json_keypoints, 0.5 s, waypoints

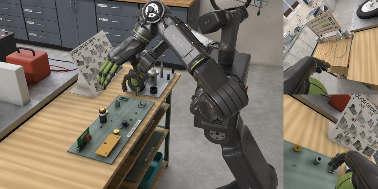R 499 -131 123, -2 1 -100, 95 -31 -2, 73, tips 15 3 124, 24 91 126, 6 91 125, -10 41 66, -21 39 59. L 272 417 507, 0 1 -100, -77 -64 0, 96, tips 15 12 123, 21 -106 124, 4 -106 125, -13 -107 122, -28 -104 102. Base. Camera -100 1146 939, 33 -79 -51, -92 -38 -1
{"right": {"points": [501.3, -132.6, 243.1, 454.8, -116.6, 124.1, 543.3, -145.6, 122.1], "thumb": [15.0, 2.5, 124.4], "index": [24.1, 90.6, 125.6], "middle": [6.4, 90.7, 125.4], "ring": [-9.8, 40.5, 66.0], "little": [-21.0, 38.9, 59.4]}, "left": {"points": [271.9, 416.4, 627.2, 227.4, 379.8, 507.0, 316.4, 454.2, 507.4], "thumb": [15.0, 12.0, 123.1], "index": [21.1, -105.6, 124.2], "middle": [4.0, -106.2, 125.3], "ring": [-12.5, -106.9, 121.5], "little": [-28.1, -104.4, 102.2]}, "base": [0.0, 0.0, 0.000]}

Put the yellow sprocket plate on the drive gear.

{"right": {"points": [501.4, -132.4, 243.1, 455.4, -116.6, 124.2, 542.8, -145.1, 122.2], "thumb": [15.4, 3.0, 124.3], "index": [24.1, 90.8, 125.6], "middle": [6.3, 90.9, 125.4], "ring": [-10.0, 40.6, 65.9], "little": [-21.0, 38.9, 59.1]}, "left": {"points": [272.1, 416.8, 626.9, 227.6, 380.7, 506.6, 316.8, 454.9, 507.3]}, "base": [3.4, -0.9, 0.148]}
